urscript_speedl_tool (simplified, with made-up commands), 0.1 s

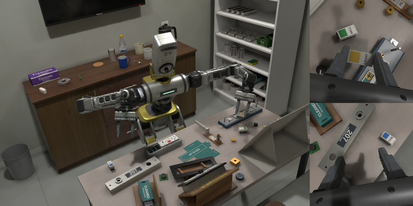R -231 910 1199, -11 81 -58, -98 1 19, 61. L 426 988 1444, -32 82 -48, -83 0 56, 44. Base. Camera 1084, -4 52 85, 100 9 0

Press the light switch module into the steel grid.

right: speedl(in_tool([0.000, 0.000, 0.000, 0.00, 0.00, 0.00]), a=5)
right: rq_move(114)
left: speedl(in_tool([0.178, 0.127, 0.071, -0.06, -0.01, 0.11]), a=5)
left: rq_move(177)
set_base([0.000, 0.000, 0.00])
